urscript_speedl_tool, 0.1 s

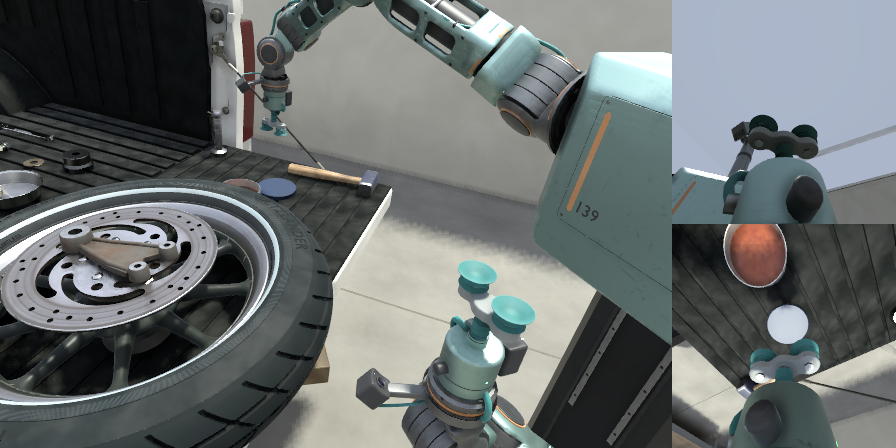R -118 415 1075, -1 100 -1, -80 0 60, 40. L 150 227 282, 0 -100 1, 33 -1 -94, 40. Camera 592, 5 53 85, 100 -9 0

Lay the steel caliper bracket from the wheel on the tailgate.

speedl(in_tool([0.134, -0.059, -0.183, 0.01, 0.02, -0.21]), a=5) # right
rq_move(0) # right
speedl(in_tool([0.000, 0.000, 0.000, 0.00, 0.00, 0.00]), a=5) # left
rq_move(0) # left
